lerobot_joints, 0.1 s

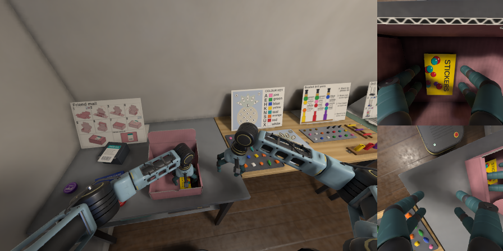R joints 45 61 -55 116 72 -89 -20, 416 -239 913, 0 9 -100, 38 92 9, 58, tips 19 -37 131, 19 37 131, -19 37 131, -19 -37 131. L joints 51 2 -75 68 49 -86 -30, 451 -40 798, 0 0 -100, 4 100 0, 74, tips 19 45 131, 19 -45 131, -19 -45 131, -19 45 131. Torso joints 735. Base. Camera 137 -14 1444, 75 -11 -66, -15 -99 0
{"right_j1.pos": 44.6, "right_j2.pos": 61.2, "right_j3.pos": -54.8, "right_j4.pos": 116.2, "right_j5.pos": 72.4, "right_j6.pos": -89.2, "right_j7.pos": -19.9, "right_grip.pos": 52, "right_thumb_x.pos": 18.5, "right_thumb_y.pos": -37.0, "right_thumb_z.pos": 131.3, "right_index_x.pos": 18.6, "right_index_y.pos": 37.1, "right_index_z.pos": 131.2, "right_middle_x.pos": -18.6, "right_middle_y.pos": 36.5, "right_middle_z.pos": 131.2, "right_ring_x.pos": -18.6, "right_ring_y.pos": -36.8, "right_ring_z.pos": 131.0, "left_j1.pos": 51.2, "left_j2.pos": 1.8, "left_j3.pos": -74.8, "left_j4.pos": 68.0, "left_j5.pos": 49.2, "left_j6.pos": -86.4, "left_j7.pos": -30.2, "left_grip.pos": 66, "left_thumb_x.pos": 18.8, "left_thumb_y.pos": 44.9, "left_thumb_z.pos": 130.9, "left_index_x.pos": 18.6, "left_index_y.pos": -44.9, "left_index_z.pos": 131.1, "left_middle_x.pos": -18.6, "left_middle_y.pos": -44.8, "left_middle_z.pos": 130.9, "left_ring_x.pos": -18.6, "left_ring_y.pos": 44.8, "left_ring_z.pos": 131.1, "t1.pos": 735.2, "forward.pos": 0.0, "left.pos": 0.0, "turn_left.pos": 0.0}

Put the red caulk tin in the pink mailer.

{"right_j1.pos": 44.6, "right_j2.pos": 61.2, "right_j3.pos": -54.8, "right_j4.pos": 116.2, "right_j5.pos": 72.4, "right_j6.pos": -89.2, "right_j7.pos": -19.9, "right_grip.pos": 52, "right_thumb_x.pos": 18.5, "right_thumb_y.pos": -36.3, "right_thumb_z.pos": 131.3, "right_index_x.pos": 18.6, "right_index_y.pos": 37.5, "right_index_z.pos": 131.0, "right_middle_x.pos": -18.6, "right_middle_y.pos": 37.4, "right_middle_z.pos": 130.5, "right_ring_x.pos": -18.6, "right_ring_y.pos": -36.6, "right_ring_z.pos": 131.0, "left_j1.pos": 52.3, "left_j2.pos": 3.3, "left_j3.pos": -73.7, "left_j4.pos": 72.0, "left_j5.pos": 50.2, "left_j6.pos": -89.5, "left_j7.pos": -29.1, "left_grip.pos": 67, "left_thumb_x.pos": 18.8, "left_thumb_y.pos": 44.7, "left_thumb_z.pos": 130.9, "left_index_x.pos": 18.6, "left_index_y.pos": -45.9, "left_index_z.pos": 131.0, "left_middle_x.pos": -18.6, "left_middle_y.pos": -45.8, "left_middle_z.pos": 130.8, "left_ring_x.pos": -18.6, "left_ring_y.pos": 45.6, "left_ring_z.pos": 131.0, "t1.pos": 735.3, "forward.pos": 0.0, "left.pos": 0.0, "turn_left.pos": 0.0}
